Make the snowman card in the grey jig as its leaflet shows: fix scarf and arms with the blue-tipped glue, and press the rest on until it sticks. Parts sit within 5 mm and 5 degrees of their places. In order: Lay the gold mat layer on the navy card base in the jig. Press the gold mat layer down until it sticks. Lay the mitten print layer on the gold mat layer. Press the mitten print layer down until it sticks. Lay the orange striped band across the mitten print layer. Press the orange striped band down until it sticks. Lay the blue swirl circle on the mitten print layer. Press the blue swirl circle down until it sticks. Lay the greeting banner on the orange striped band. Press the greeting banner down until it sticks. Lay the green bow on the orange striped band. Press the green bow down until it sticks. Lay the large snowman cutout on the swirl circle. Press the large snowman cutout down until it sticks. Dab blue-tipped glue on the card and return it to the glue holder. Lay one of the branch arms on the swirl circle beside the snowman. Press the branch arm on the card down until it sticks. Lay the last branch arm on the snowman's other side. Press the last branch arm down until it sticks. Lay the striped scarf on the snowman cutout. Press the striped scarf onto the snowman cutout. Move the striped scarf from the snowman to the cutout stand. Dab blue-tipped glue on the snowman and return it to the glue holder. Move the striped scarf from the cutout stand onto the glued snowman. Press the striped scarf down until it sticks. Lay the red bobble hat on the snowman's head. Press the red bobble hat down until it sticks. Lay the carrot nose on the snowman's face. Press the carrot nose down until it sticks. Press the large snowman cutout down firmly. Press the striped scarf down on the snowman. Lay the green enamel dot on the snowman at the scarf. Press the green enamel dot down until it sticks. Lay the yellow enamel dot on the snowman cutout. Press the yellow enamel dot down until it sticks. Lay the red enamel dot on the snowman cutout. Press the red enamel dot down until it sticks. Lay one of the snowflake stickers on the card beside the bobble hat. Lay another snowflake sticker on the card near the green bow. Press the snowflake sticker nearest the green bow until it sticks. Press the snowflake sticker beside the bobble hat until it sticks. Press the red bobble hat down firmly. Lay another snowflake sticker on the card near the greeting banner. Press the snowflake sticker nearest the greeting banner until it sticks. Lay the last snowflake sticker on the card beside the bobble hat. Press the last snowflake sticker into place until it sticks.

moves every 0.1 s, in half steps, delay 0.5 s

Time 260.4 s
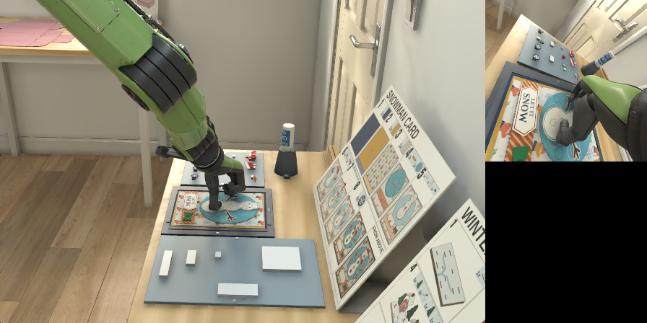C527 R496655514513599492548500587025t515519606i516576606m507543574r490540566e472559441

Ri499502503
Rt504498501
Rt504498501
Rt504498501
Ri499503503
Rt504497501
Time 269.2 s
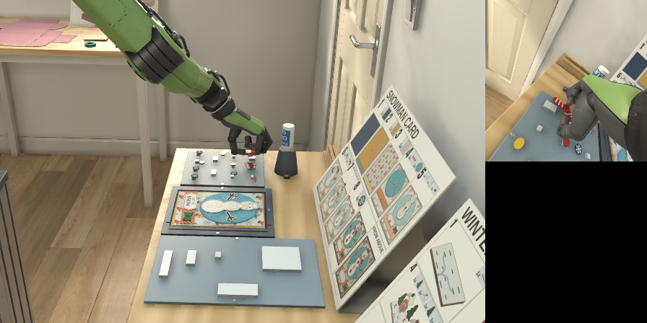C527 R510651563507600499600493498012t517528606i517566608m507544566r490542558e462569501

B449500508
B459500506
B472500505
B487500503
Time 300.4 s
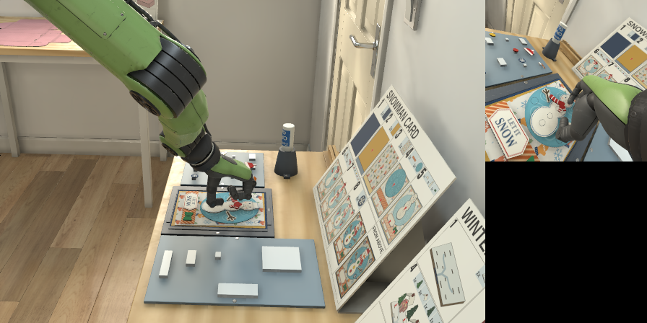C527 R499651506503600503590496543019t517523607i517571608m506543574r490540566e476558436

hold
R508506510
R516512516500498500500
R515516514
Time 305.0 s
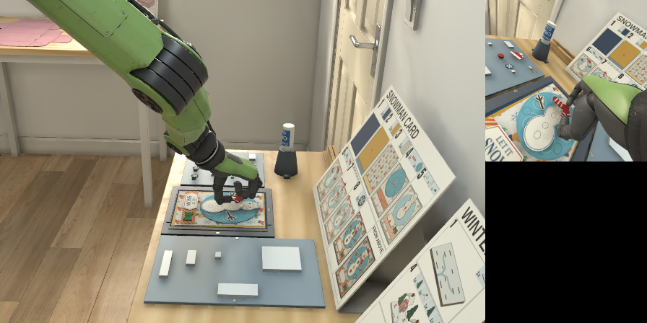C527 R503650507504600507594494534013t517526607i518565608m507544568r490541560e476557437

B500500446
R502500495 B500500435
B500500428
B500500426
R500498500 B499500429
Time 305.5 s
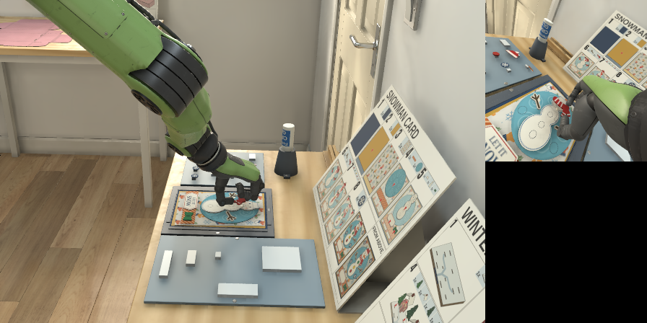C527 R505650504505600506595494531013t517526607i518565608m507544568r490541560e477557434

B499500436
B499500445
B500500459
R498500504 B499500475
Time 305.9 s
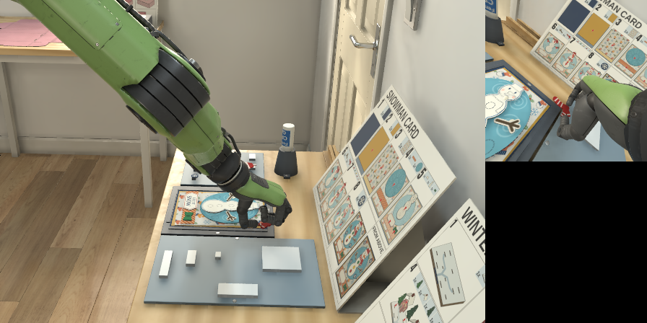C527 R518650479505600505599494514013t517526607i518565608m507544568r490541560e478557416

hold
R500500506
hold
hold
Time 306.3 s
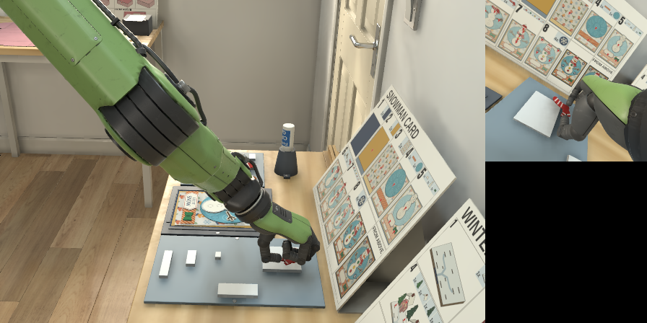C527 R526650451506600505600494496013t517526607i518565608m507544568r490541560e476557396

hold
hold
hold
hold
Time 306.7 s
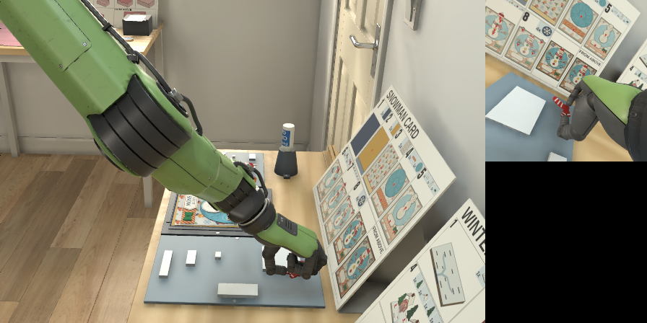C527 R528650444507600504599494491013t517526607i518565608m507544568r490541560e474557391

R499514499497502503500
R499528496494504503500
R500532497494506503500
R501526499494504503500
R500518500
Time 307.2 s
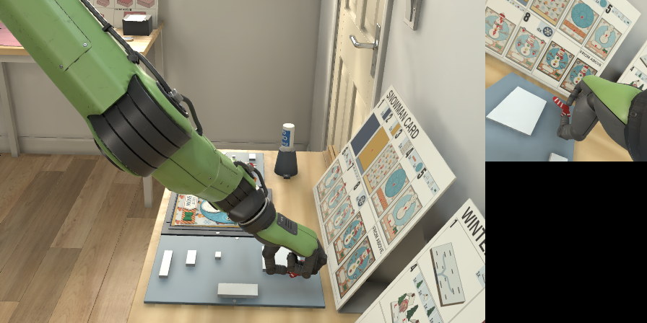C527 R528650444507600504599494491013t517526607i518565608m507544568r490541560e474557392

R499512501499502501500
hold
R499502499
hold
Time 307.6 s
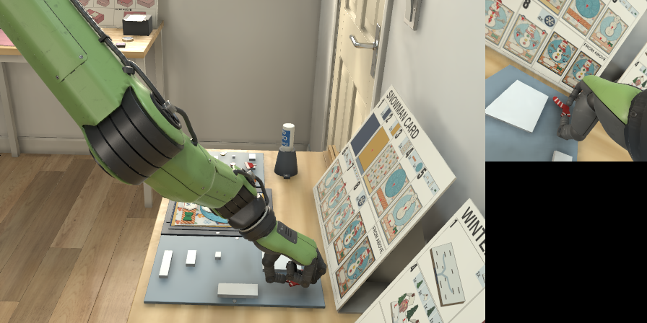C527 R528655444505600501599495489013t517526607i518565608m507544568r490541560e472562394

hold
hold
hold
R501500499
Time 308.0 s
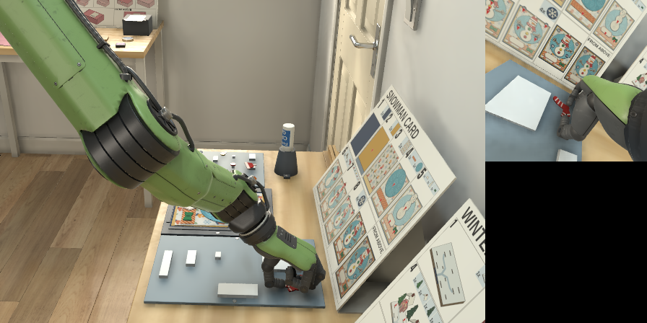C527 R527657444504600499599496488013t517526607i518565608m507544568r490541560e470564397

hold
R501500499
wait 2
Rt500501499i500498499
Rt500500501i500499500
Rt500498500i500502500
Rt500496501i500503500
Rt500495501i500505500
Rt499496500
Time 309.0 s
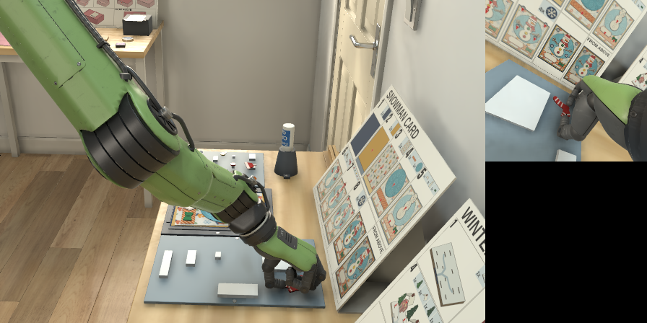C527 R528657443504600500599496488013t517526607i518565608m507544568r490541560e470564397

Rt499496500
hold
R500496500t500497500
R500490500501498499500t500498500
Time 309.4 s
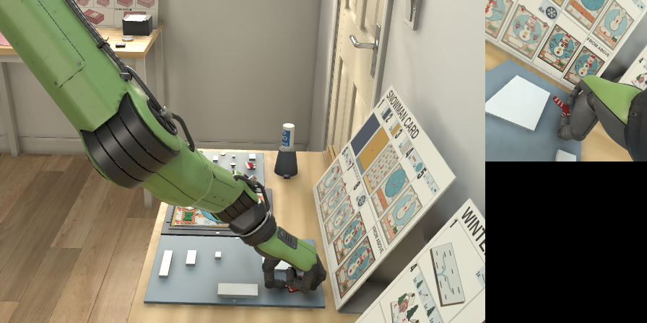C527 R528657443504600499599496488015t517525607i518566608m507544568r490541560e470564397

R499482499t500499500i499502500m500500501r500500501
R493480498501498499500t500502500i499501499m500500503r500499503
R486478497t501503500m500500505r500499504
R480476494501498499500m500500505r500499504
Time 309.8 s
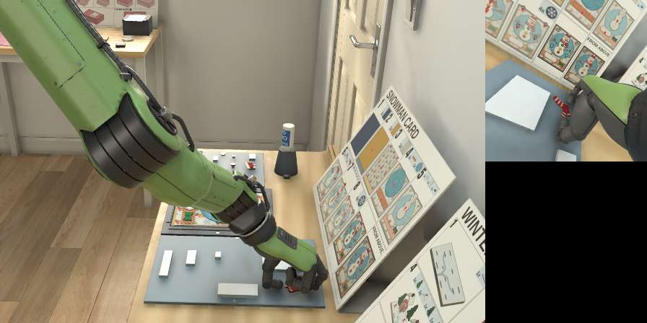C527 R527657443504600499599496488021t516521606i518570608m507544568r490541560e470564397

R483480494r500500503
R489490497503500500500
hold
R499500501500500500500m500500501r500500501
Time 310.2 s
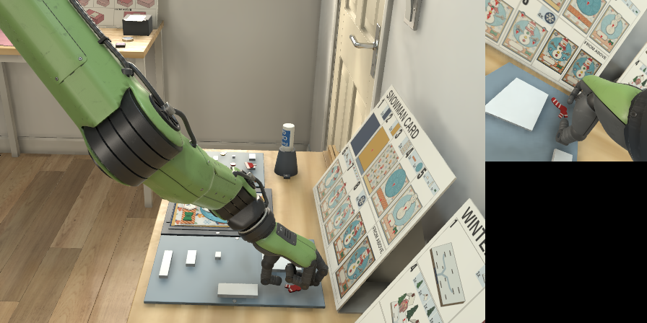C527 R527655443505600500599495489022t516520607i517571608m507544569r490541561e472562394

hold
hold
R500500500
hold
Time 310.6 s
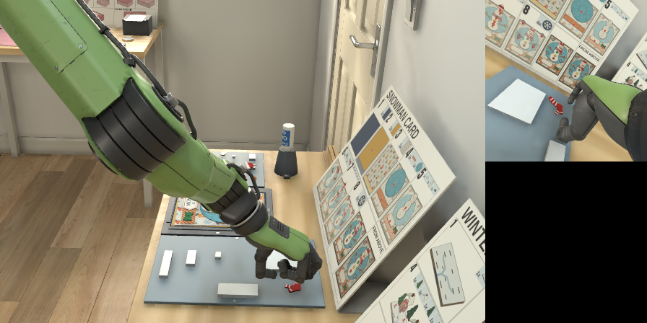C527 R524651442505600502599495489020t517523607i517571607m506544574r490540565e473558390

hold
R500482500504498499500
R500466500506496497500
R499472499
R499490499501498499500
hold
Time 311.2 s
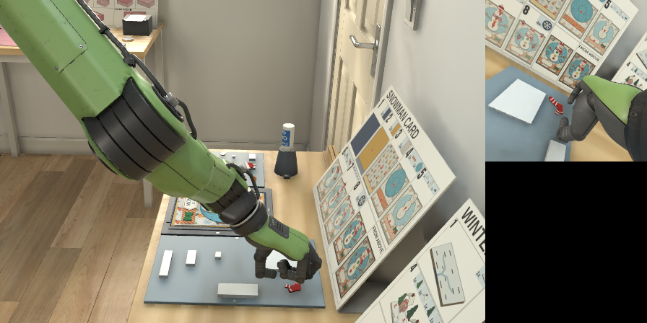C527 R524651442505600502599495489020t517523607i517571607m506544574r490540566e473558390

hold
R500500500500500500500
Rt500498504i500504506m499500504
Rt501489513i501514515m499504522
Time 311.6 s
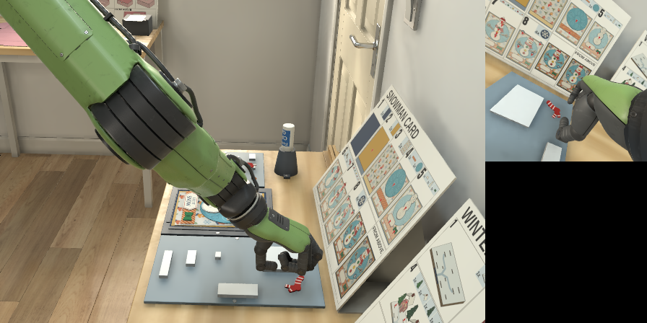C527 R524646442507600504599494491020t517523607i517571607m506544574r490540566e476553388

Rt500477517i504526516m498528543
Rt499470511i506528509m500551543
Rt498477503i505516502m499552526
Ri504505500m502536507
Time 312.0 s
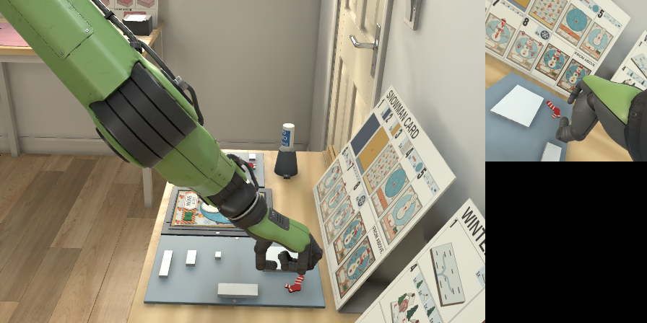C527 R524646442507600505599494491020t517523607i517571608m506544575r490540566e476553388

Rt499495499i502503499m502517500
hold
Ri500502500
Rm500501500 B502500502
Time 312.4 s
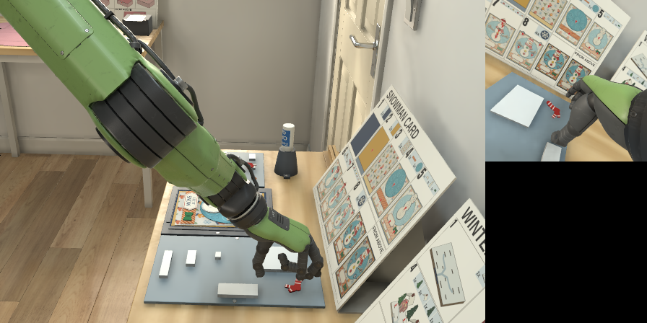C527 R524646442507600505599494491080t517496624i521602625m504580623r490540566e476553388

B510500510
B523500523
B537501539
R499502511 B548502553
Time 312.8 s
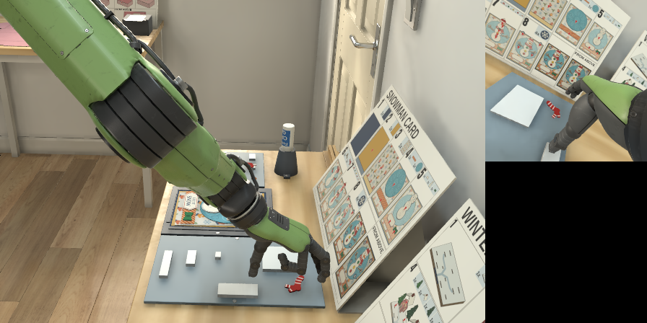C527 R524646442507600505599494491096t515488623i524606624m507606625r490540566e476553388

B557504563
R498500507 B563504567
R497498502 B566505569
B566504567
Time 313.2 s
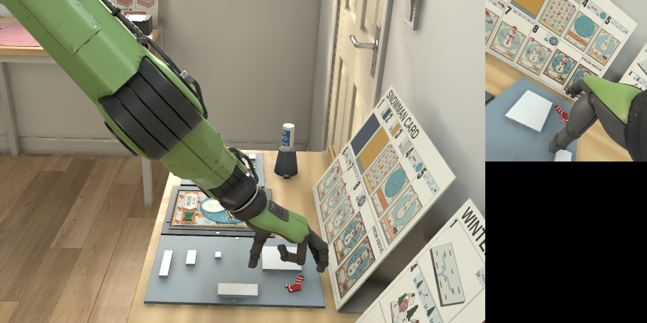C527 R524646452507600506600494495096t515488623i524606624m506606625r490540566e478553394

B562504564
B555503555
B544503546
R501498493 B533502533
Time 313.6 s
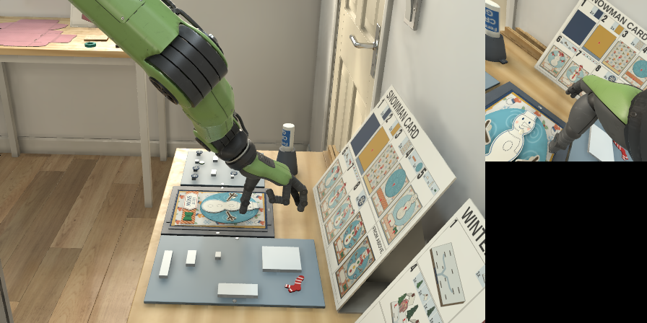C527 R519646503506600506599494512096t515488623i524606624m506606625r490540566e483553434

B519501518
R503498490 B506501501
B498501487
B495501472
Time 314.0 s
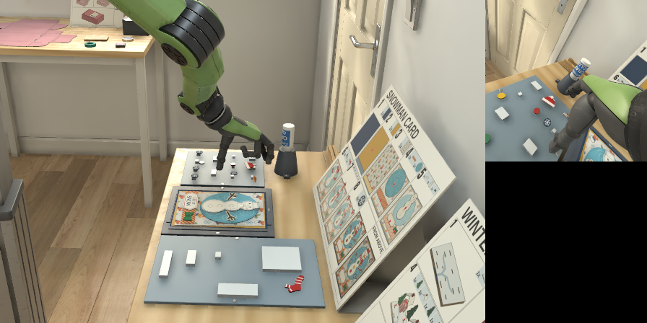C527 R504646553504600506595494530096t515488623i524606624m506606625r490540566e481553479

R501498497 B494501458
R500500500 B493501445
R502500499 B492501435
B490502428
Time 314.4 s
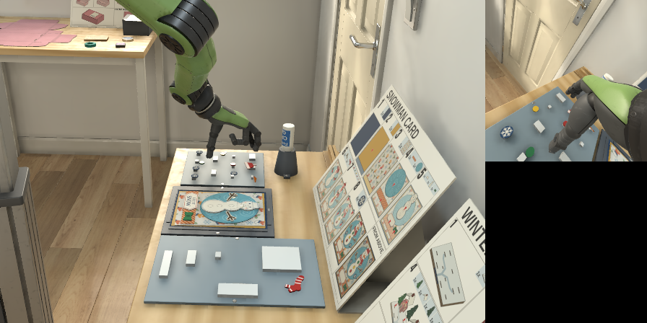C527 R499646564504600506594494533096t515488623i524606624m506606625r490540566e478553495

B489502425
B490502425
B491502428
B492502434
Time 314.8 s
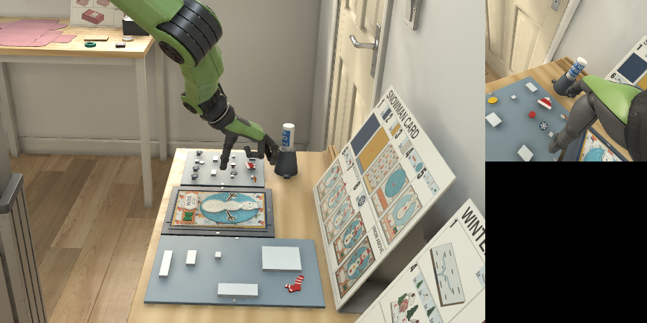C527 R510646544505600506598494521096t515488623i524606624m506606625r490540566e480553481

B492501444
B494501456
B496501470
R499500504 B499501485
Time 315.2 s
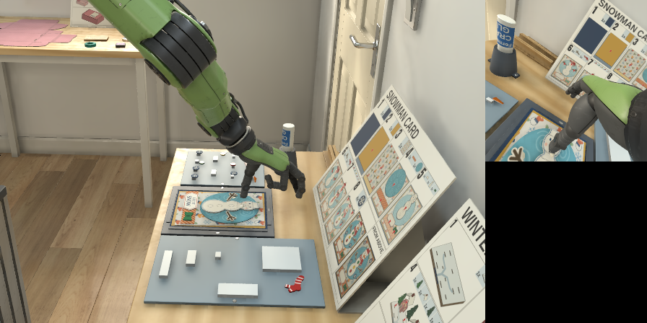C527 R521646508506600505600494500096t515488623i524606624m506606625r490540566e479553453

R499500507
hold
hold
hold
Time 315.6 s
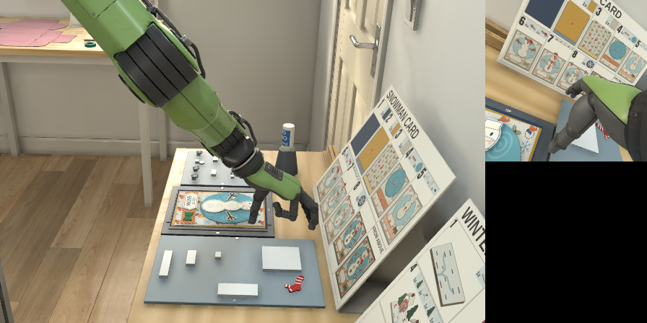C527 R525646482507600505599494485096t515488623i524606624m506606625r490540566e474553433

B500500500
hold
hold
hold
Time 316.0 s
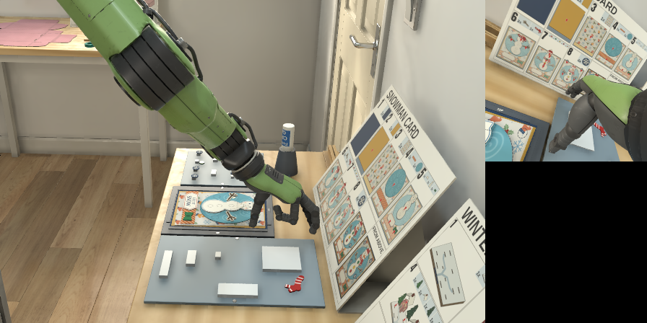C527 R525646481507600504598494483096t515488623i524606624m506606625r490540566e472553430

hold
hold
hold
hold
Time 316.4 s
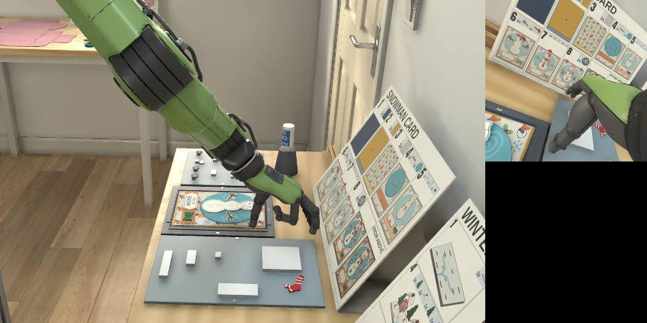C527 R525646480507600504598494483096t515488623i524606624m506606625r490540566e472553430

hold
R504488528499496499500t500510502i500493501m500495500
R509476559497492495500t500518502i500485501m500487500
R512468589496488496500t500517501i500486500m500487500
R514466601496486496500t500512500i500488500m500487500
R515466607496486496500t500511500i500488500m500487500
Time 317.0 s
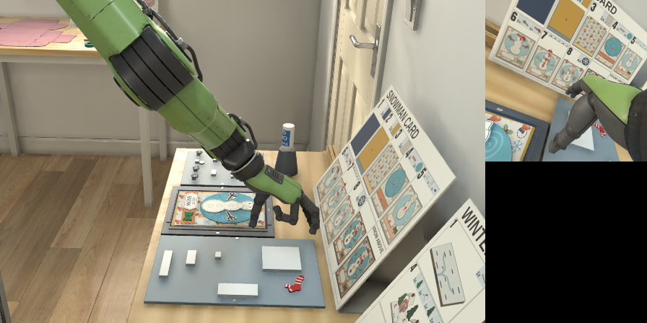C527 R525646480507600504598494483096t515488623i524606624m506606625r490540566e472553430

R515464607494486498500i500494500m500488500
R515462607496486499500i500495500m500495500
R513460605494486500500t499500500i500499500m500501500
R513456603494486500500t500507499i500495500m500498500r500500499
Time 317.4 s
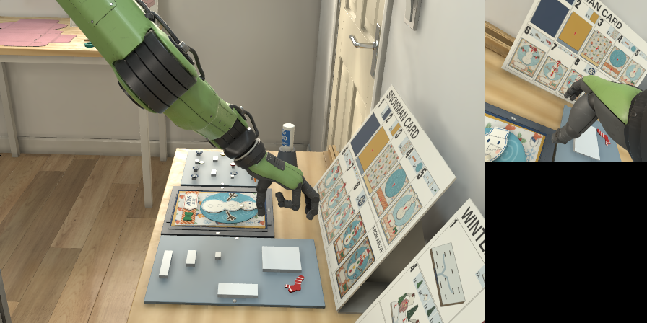C527 R526642490509600503599491488075t515503625i523592625m506595625r490540566e473556435

R512452604496486502500t500501500i500498500r500501500
R510452603496486502500t501508499i500496500m500495500r500500499
R510452603496484504500t500497500i500501500m500499500r500500501
R508458606498484506500i500501500
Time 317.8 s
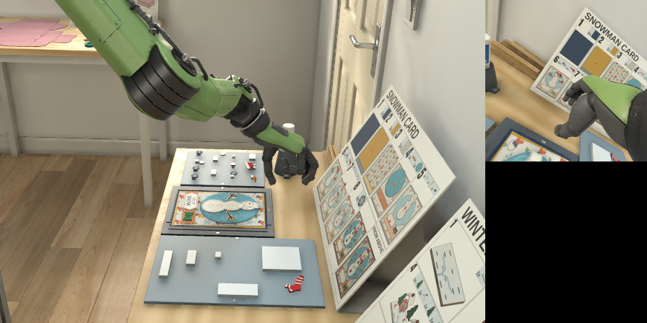C527 R529635512510599500599490499053t515514625i523582625m506582625r490540566e473564448

R503470605498482509500
R497490591499484510500
R496508571500486508500
R495512539
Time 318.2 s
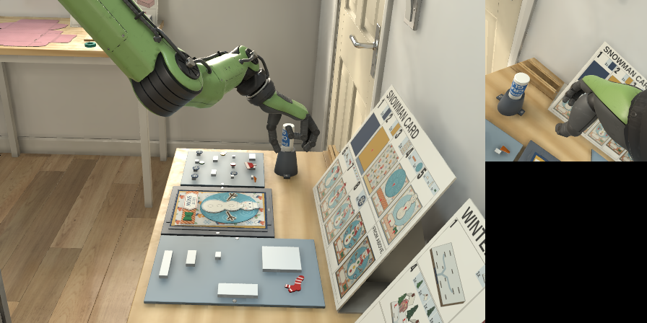C527 R532626534509600497599491509047t515517624i523579625m506580625r490541566e473568465

R498504514
R500500500500500500500
hold
hold
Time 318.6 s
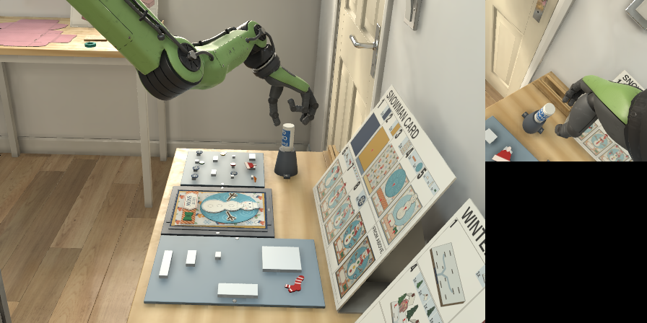C527 R532620555504600496598497521050t515515624i523579625m506580625r490540567e472569485

hold
hold
hold
hold
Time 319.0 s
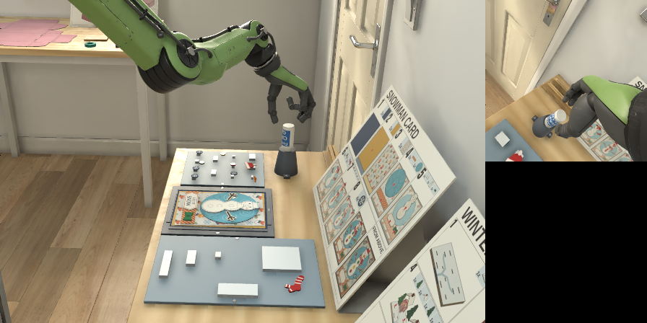C527 R532622560502600496597499524050t515514624i523579625m506580625r490540567e471569490

hold
R500514500504506501500
R500528497509508502500
R500536497
R501536499503496500500
R500536500500492500500
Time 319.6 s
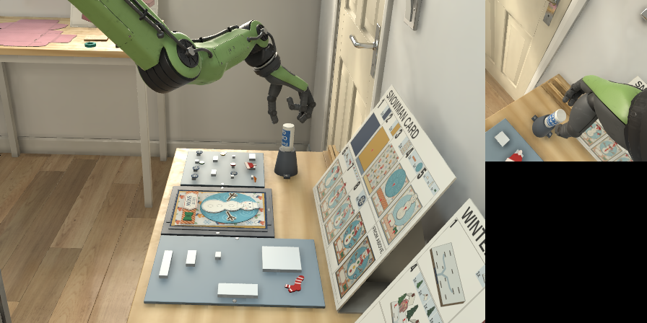C527 R532622560502600496597499524050t515514624i523579625m506580625r490540567e471569490

R499534501500492500500
R499520501
R500508500
hold
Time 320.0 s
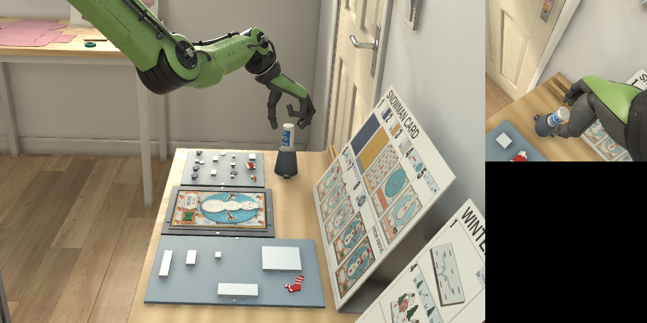C527 R532626559500600500598500521050t515514624i523579625m506580625r490540567e470569490

hold
Rt500504500i500496500m500496500
Rt500505500i500495500m500495500
Rt500505500i500495500
